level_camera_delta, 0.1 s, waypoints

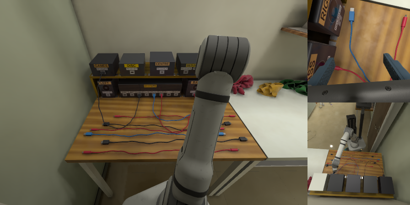R 336 452 642, 35 93 12, 32 0 -95, 93. Base. Head -21 41. Camera 1359, 0 66 76, 100 0 0

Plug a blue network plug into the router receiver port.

R587542516501524499500 B499500500 E502501
